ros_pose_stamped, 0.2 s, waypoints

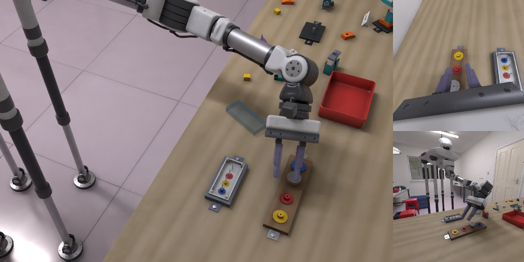R 815 -413 73, -13 -74 -66, -98 17 0, 32. Camera 613 -969 835, 1 67 -75, 100 -1 1
pose: {position: {x: 0.8153, y: -0.4127, z: 0.0729}, orientation: {x: 0.586, y: -0.698, z: 0.264, w: 0.316}}
gripper: {position: 0.0317}

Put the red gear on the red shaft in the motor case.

pose: {position: {x: 0.8214, y: -0.4296, z: 0.0474}, orientation: {x: 0.586, y: -0.698, z: 0.264, w: 0.316}}
gripper: {position: 0.0268}
